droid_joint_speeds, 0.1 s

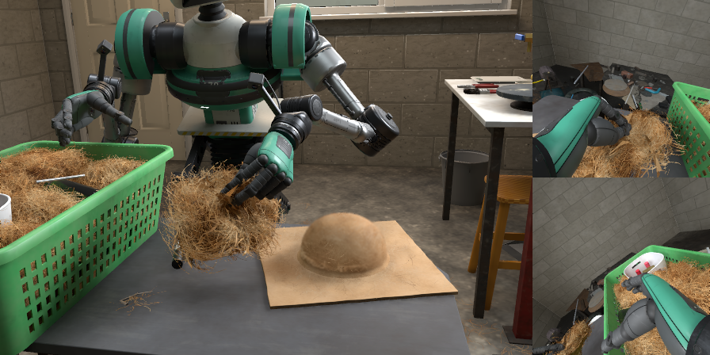R joints 19 16 -10 141 7 -59 87, 563 -108 250, 59 74 -32, 79 -61 5, 96, tips 15 -12 123, 21 106 124, 4 106 125, -13 107 122, -28 104 102. L joints 44 41 -20 108 38 -52 71, 674 179 159, 35 -66 -66, -91 -41 -7, 0, tips 18 -45 125, 25 -49 125, 6 -51 126, -10 -43 56, -22 -42 51. Torso joints 92. Camera 1459 401 445, -93 -19 -30, -19 98 -3

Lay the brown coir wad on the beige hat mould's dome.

[0.00, 0.00, 0.00, 0.00, 0.00, 0.00, 0.00, 0.00, 0.000, 0.000, 0.000, 0.000, 0.000, 0.000, 0.000, 0.000, 0.000, 0.000, 0.000, 0.000, 0.000, 0.000, 0.000, -0.60, 0.39, 0.61, 0.63, -0.26, -0.40, 0.63, 1.00, 0.000, 0.000, 0.000, 0.000, 0.000, 0.000, 0.000, 0.000, 0.000, 0.000, 0.000, 0.000, 0.000, 0.000, 0.000, 0.001]
